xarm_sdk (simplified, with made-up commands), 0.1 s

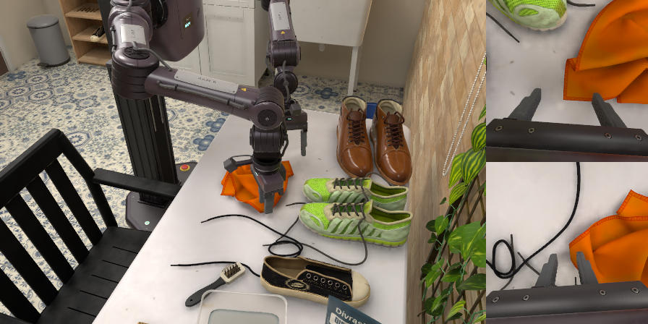R 503 -435 41, 0 0 -100, -58 82 0, 30. L 506 -208 36, 16 -34 -93, -90 -43 0, 82. Camera 698 -1146 775, -26 73 -63, 95 32 -2
right.set_servo_cartesian([503.0, -435.3, 40.8, 179.9, -0.1, -144.8])
right.set_gripper_position(233)
left.set_servo_cartesian([505.9, -207.9, 35.9, 179.8, -21.7, -64.7])
left.set_gripper_position(634)

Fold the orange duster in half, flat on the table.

right.set_servo_cartesian([503.6, -435.2, 24.7, 180.1, -0.1, -144.9])
left.set_servo_cartesian([507.5, -212.0, 23.9, 179.8, -22.2, -64.2])
left.set_gripper_position(325)
